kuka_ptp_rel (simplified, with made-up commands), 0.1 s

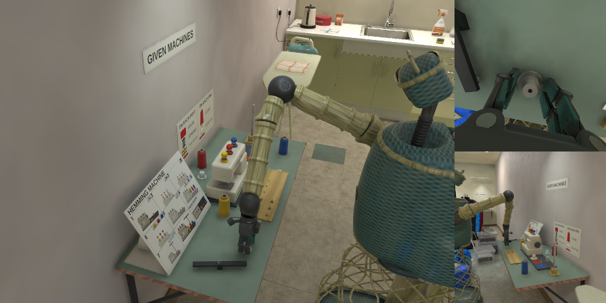R joints 114 0 45 107 -73 -42 94, 597 134 767, 1 1 -100, -8 -100 -1, 51. Torso joints 610. Base. Camera 384 1220 1933, 23 -81 -54, -96 -28 2

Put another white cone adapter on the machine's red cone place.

PTP_REL {A1 0.02, A2 -0.27, A3 -0.01, A4 -0.17, A5 0.34, A6 -0.45, A7 -0.09}
GRIP(11.2)
